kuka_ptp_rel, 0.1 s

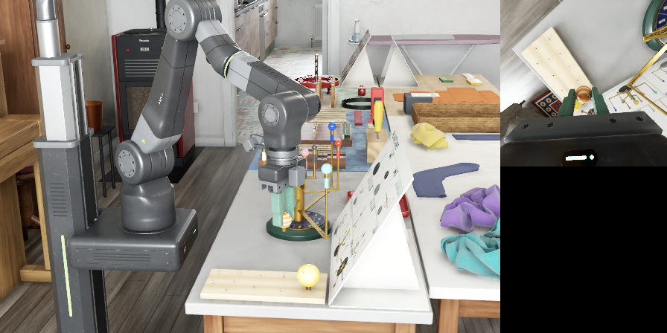R joints 36 37 73 0 70 -7, 456 -373 917, 0 0 -100, 50 87 0, 31. Torso joints 354. Camera 566 -1750 1435, -12 95 -28, 99 12 -2

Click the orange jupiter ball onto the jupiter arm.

PTP_REL {A1 -1.45, A2 -2.19, A3 0.81, A4 0.00, A5 1.38, A6 1.46}
GRIP(0.0)
